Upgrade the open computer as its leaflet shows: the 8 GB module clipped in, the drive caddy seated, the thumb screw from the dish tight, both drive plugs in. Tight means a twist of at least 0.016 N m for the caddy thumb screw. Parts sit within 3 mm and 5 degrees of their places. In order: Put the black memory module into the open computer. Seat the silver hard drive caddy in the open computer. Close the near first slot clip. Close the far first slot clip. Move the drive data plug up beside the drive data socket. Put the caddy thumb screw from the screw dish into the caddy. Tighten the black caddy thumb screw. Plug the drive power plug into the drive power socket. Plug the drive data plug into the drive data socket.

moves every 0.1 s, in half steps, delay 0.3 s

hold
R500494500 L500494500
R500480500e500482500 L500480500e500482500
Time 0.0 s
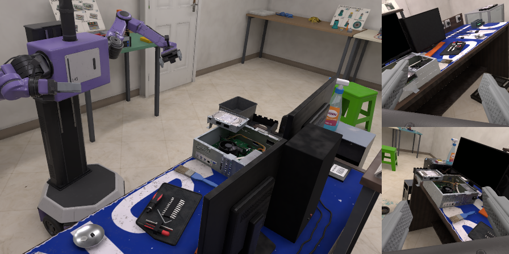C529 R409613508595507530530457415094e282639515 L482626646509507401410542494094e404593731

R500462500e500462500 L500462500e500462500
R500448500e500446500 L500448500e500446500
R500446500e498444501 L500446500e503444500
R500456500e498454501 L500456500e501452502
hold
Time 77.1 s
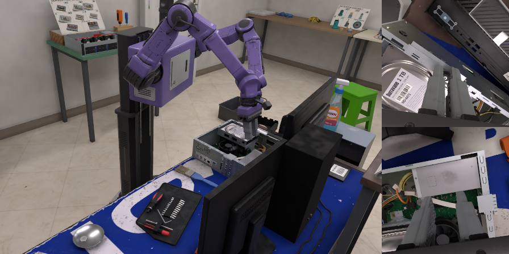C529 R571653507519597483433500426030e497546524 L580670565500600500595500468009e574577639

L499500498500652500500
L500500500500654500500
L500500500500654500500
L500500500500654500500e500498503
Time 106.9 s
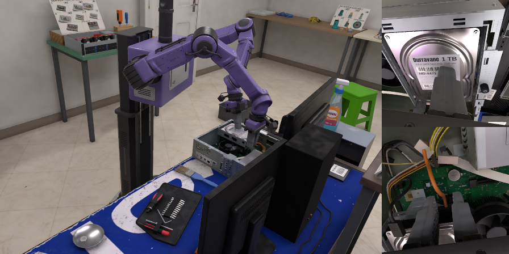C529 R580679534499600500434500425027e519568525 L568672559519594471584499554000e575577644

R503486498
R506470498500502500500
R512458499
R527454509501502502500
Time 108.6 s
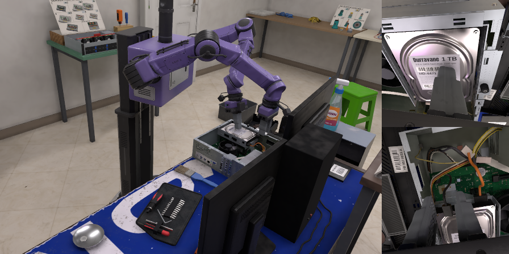C529 R593666541499600500434500425028e521572528 L568672559519594471584499554000e575577644

R501512502491496512500e514526512
R501522507480490523500e530558522
R499530511472486532500e539588530
R497532510473486531500e535590528
R497532502480492523500e526576523
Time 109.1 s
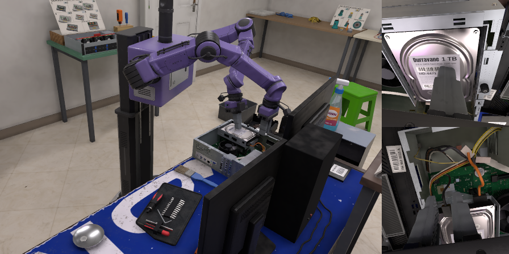C529 R593667541496600497435495424021e522573529 L568672559519594471584499554000e575577644

R499524498490496513500e515548509
R498518497495498507500e506526498
R500510497
R500506497498500501479
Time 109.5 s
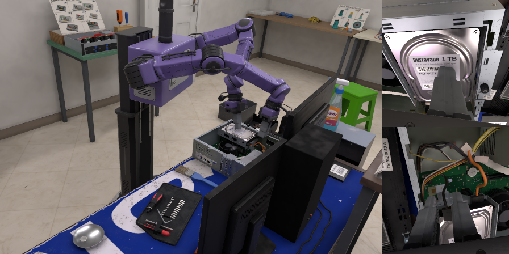C529 R592672543481597484442476422021e527586533 L568672559519594471584499554000e575577644

R502504499500500500500
hold
hold
hold
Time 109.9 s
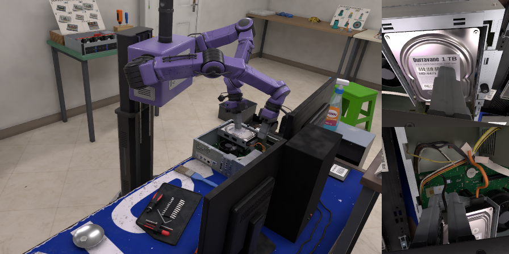C529 R592673543479596482443473422013e528589533 L568672559519594471584499554000e575577644

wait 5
R502504499
hold
hold
R502504496
R501502492502500499500e499498483
R498504481509506488500e489472453
R492508468518510478500
R488514459525514467500
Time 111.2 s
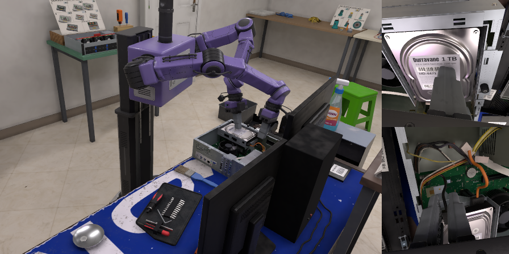C529 R592673543480596482443474422013e528589533 L568672559519594471584499554000e575577644

R482520458528514465500e456430412
R480528465523510474500e465452433
R480534475513506484500e479478458
R486530486e491494479
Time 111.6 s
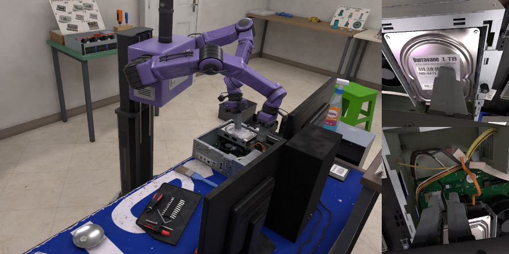C529 R591674539488599490437485424013e525583523 L568672559519594471584499554000e575577644

R491522495
hold
hold
hold
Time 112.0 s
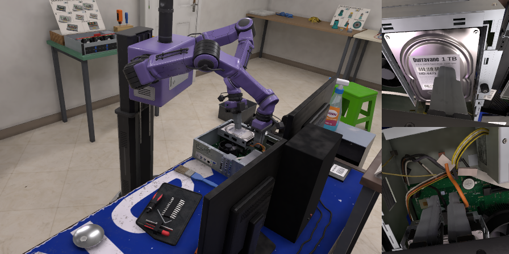C529 R587679535500600500433500426013e521577515 L568672559519594471584499554000e575577644

hold
R502502499499500498500
R500500500
R497500502498500497500
R497500505496500495500
R493502508
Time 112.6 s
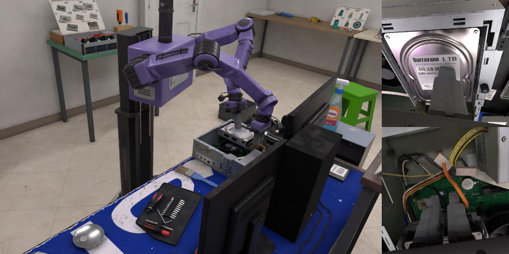C529 R586680535500600500433500426013e521577515 L568672559519594471584499554000e575577644

R493502508
R494502505
hold
R497502502
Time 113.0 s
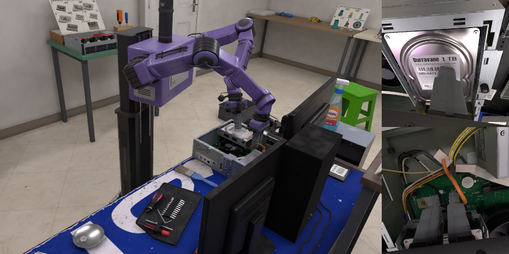C529 R586680535503600498433500426013e520575516 L568672559519594471584499554000e575577644

hold
hold
R497502505
R495502507
R492502509
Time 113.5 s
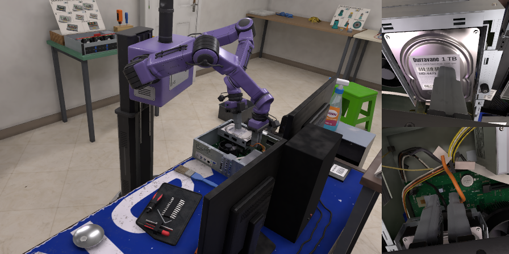C529 R585680536504600497433501426013e520574516 L568672559519594471584499554000e575577644

R489502511
R487504513
hold
R487504513
hold
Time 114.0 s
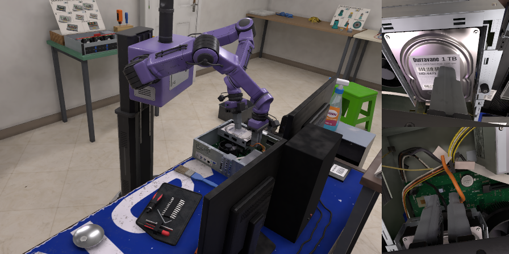C529 R585679536505600496433501426013e520573517 L568672559519594471584499554000e575577644

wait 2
R490504510
R493504508
R500504503
R503504498
R508504494
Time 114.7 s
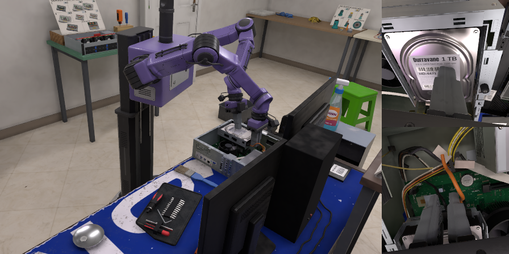C529 R585679536505600496433501426013e520573517 L568672559519594471584500554000e575577644

R509504493
hold
hold
hold
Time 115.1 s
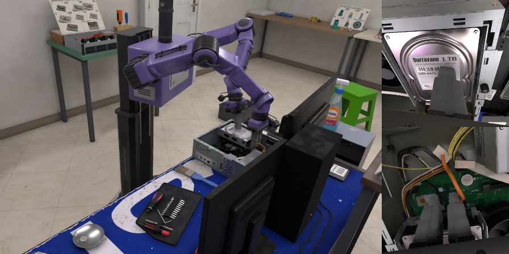C529 R585679536503600497433500426013e520574516 L568672559519594471584499554000e575577644

R506504495 L500516500
R502504499 L500514500
L500510500
R502504499500500500510 L500508500
R502504499500500500504
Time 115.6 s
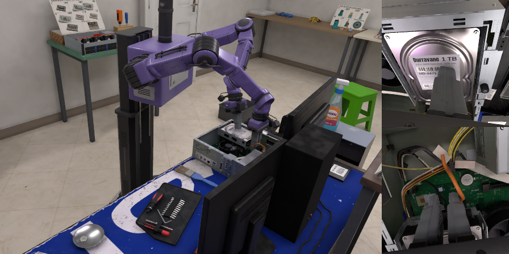C529 R585680536503600498433500426013e520575516 L568672559520594471584499554000e575577644

hold
hold
hold
hold
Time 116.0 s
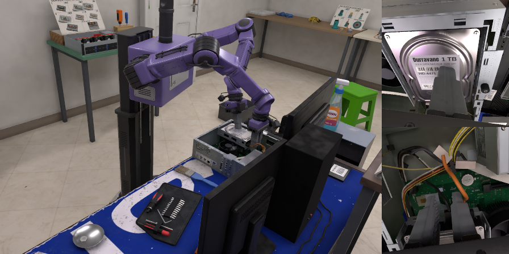C529 R585680536502600498433500426017e520574516 L568672558519594471584500554000e575577644

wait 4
R501500502
hold
hold
R501492502 L501502502
R501484502 L501494502
R502466503 L500480503
R503448500 L502462506
R503434500499500498500 L510438523
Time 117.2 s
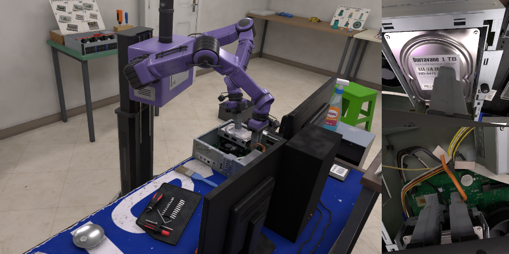C529 R585680536503600498433500426017e520574516 L568672558519594471584500554000e575577644

R500428497495500494500 L519420541
R495414494486500486500 L529408556
R490398490477500475540 L533406565500500500540
R484390487470500468540 L533410568500500500540
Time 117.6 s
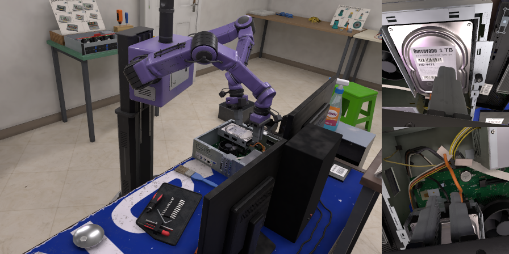C529 R586671536503600498433500426017e518570516 L569666560519594471584500554000e574575647

R483394485468500466531 L532418564500500500540
R486416486473500473500 L525436551501500502523
R491440489481500479500 L521456537
R495468494 L513478520
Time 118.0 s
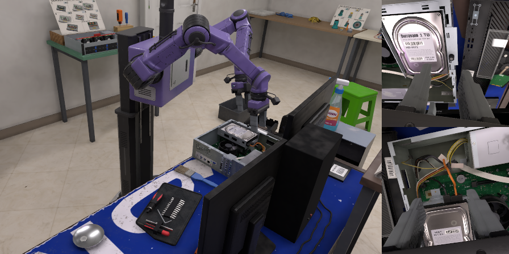C529 R584656535517597485433500425060e510558520 L574651570519594471584500554046e569570663

hold
L504498502500500500500
hold
R500500500 L500500500
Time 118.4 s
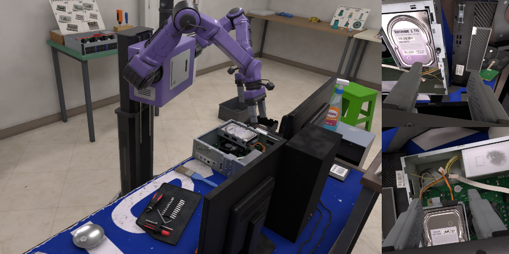C529 R583646533528593476433500426060e501548528 L577644576518594471584500554060e566569672

hold
hold
hold
hold
R500498500
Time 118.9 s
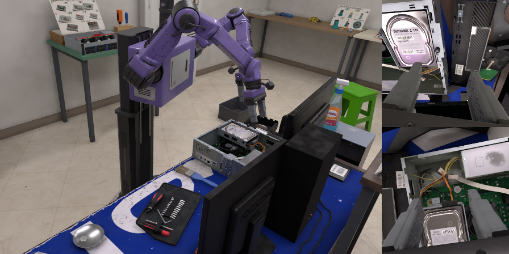C529 R583646533528593475433500426060e500547528 L578644576518594471584500554060e566569673

hold
hold
hold
hold
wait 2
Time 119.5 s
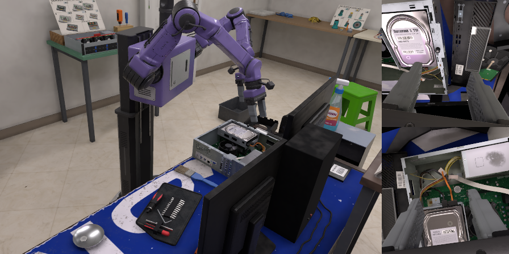C529 R583645533528593475433500426060e500547528 L578644576518594471584500554060e566569673

hold
hold
hold
hold
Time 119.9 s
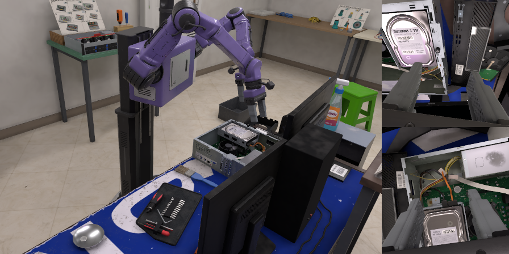C529 R583645533528593475433500426060e500547528 L578644576518594471584500554060e566569673

hold
hold
hold
hold
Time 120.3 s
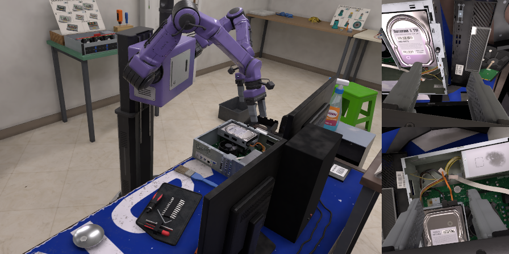C529 R583645533528593475433500426060e500547528 L578644576518594471584500554060e566569673

done
